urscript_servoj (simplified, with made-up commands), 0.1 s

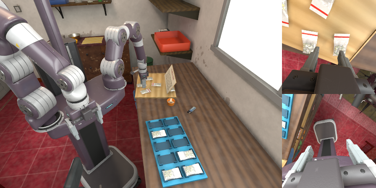R joints -24 -8 5 138 0 45 24, 261 -98 324, 0 0 -100, 0 -100 0, 94. L joints 108 26 55 79 1 20 -52, -50 529 64, 1 0 -100, 84 -55 1, 54. Torso joints 755. Base. Camera 696 -228 785, -57 55 -61, 72 69 -4
right: servoj([-0.4193, -0.1380, 0.0951, 2.4048, 0.0015, 0.7813, 0.4182])
right: rq_move(0)
left: servoj([1.8859, 0.4618, 0.9519, 1.3803, 0.0173, 0.3521, -0.9101])
left: rq_move(109)
set_torso([0.755])
set_base([0.000, 0.000, 0.0000])

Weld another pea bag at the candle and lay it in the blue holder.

right: servoj([-0.4195, -0.1382, 0.0952, 2.4050, -0.0004, 0.7809, 0.4196])
left: servoj([1.9704, 0.5709, 0.8847, 1.2653, 0.0098, 0.4185, -0.9792])
